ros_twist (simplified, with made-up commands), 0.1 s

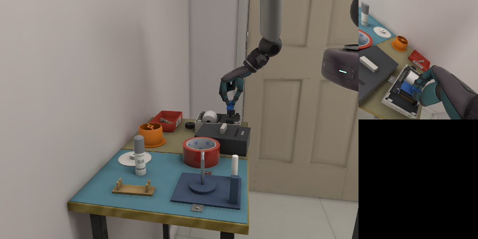R 392 -234 113, 7 -1 -100, 99 -13 7, 3, tips 15 34 124, 24 52 126, 6 53 125, -10 42 56, -22 41 51. Camera 484 794 387, 9 -94 -32, -100 -9 -2

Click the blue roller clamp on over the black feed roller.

twist: {linear: {x: 0.000, y: 0.000, z: 0.000}, angular: {x: 0.00, y: 0.00, z: 0.00}}
gripper: {position: 0.000}
thumb: {thumb_x: 0.000, thumb_y: 0.000, thumb_z: 0.000}
index: {index_x: 0.000, index_y: 0.000, index_z: 0.000}
middle: {middle_x: 0.000, middle_y: 0.000, middle_z: 0.000}
ring: {ring_x: 0.000, ring_y: 0.000, ring_z: 0.000}
little: {little_x: 0.000, little_y: 0.000, little_z: 0.000}
